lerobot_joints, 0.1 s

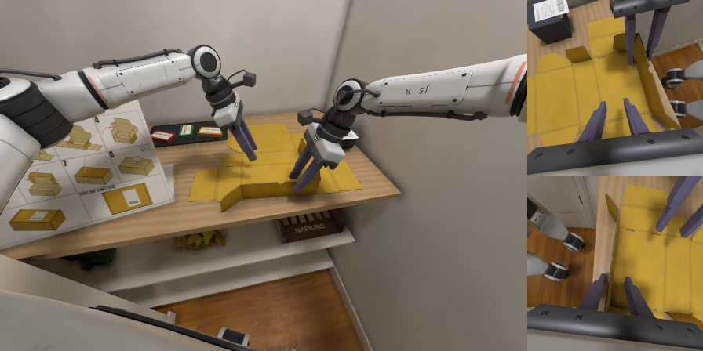R joints 112 10 -126 72 -38 60 112, 517 3 911, -10 32 -94, 95 30 0, 44. L joints 96 38 -91 77 108 -77 -39, 573 150 957, 8 -37 -93, -97 -23 0, 40. Torso joints 324. Base. Head 13 45. Camera 149 18 1295, 69 16 -71, 22 -98 0
{"right_j1.pos": 111.8, "right_j2.pos": 10.3, "right_j3.pos": -126.4, "right_j4.pos": 71.5, "right_j5.pos": -37.7, "right_j6.pos": 60.1, "right_j7.pos": 111.9, "right_grip.pos": 34, "left_j1.pos": 96.3, "left_j2.pos": 37.9, "left_j3.pos": -91.3, "left_j4.pos": 76.5, "left_j5.pos": 108.1, "left_j6.pos": -76.6, "left_j7.pos": -39.2, "left_grip.pos": 31, "t1.pos": 323.6, "forward.pos": 0.0, "left.pos": 0.0, "turn_left.pos": 0.0, "pan.pos": 12.8, "tilt.pos": 45.1}

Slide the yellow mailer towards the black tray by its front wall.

{"right_j1.pos": 111.8, "right_j2.pos": 10.2, "right_j3.pos": -126.4, "right_j4.pos": 71.5, "right_j5.pos": -37.7, "right_j6.pos": 60.2, "right_j7.pos": 111.8, "right_grip.pos": 3, "left_j1.pos": 96.3, "left_j2.pos": 37.9, "left_j3.pos": -91.3, "left_j4.pos": 76.5, "left_j5.pos": 108.1, "left_j6.pos": -76.6, "left_j7.pos": -39.2, "left_grip.pos": 31, "t1.pos": 323.6, "forward.pos": 0.0, "left.pos": 0.0, "turn_left.pos": 0.0, "pan.pos": 12.8, "tilt.pos": 45.1}
